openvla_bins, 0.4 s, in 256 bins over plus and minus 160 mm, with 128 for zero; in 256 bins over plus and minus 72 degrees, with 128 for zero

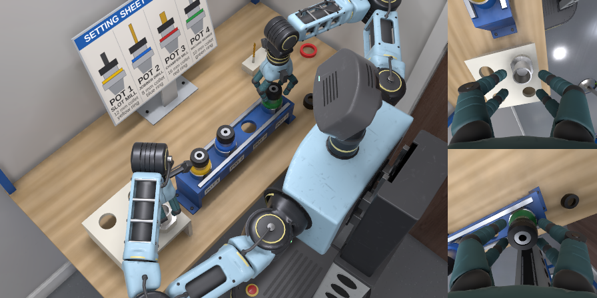R 140 -168 1417, -1 52 85, 93 -31 20, 48, tips 18 -32 131, 19 32 131, -19 32 131, -19 -32 131. L -151 135 1199, -1 52 85, 54 72 -44, 48, tips 18 32 131, 19 -32 131, -19 -32 131, -19 32 131. Base. Camera 1301, 0 -52 -86

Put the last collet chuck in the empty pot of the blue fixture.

128 129 128 128 129 129 83 128 133 128 128 122 128 128 122 128 128 133 128 128 141 152 129 129 128 89 128 124 128 128 134 127 128 134 127 128 122 127 128 128 128
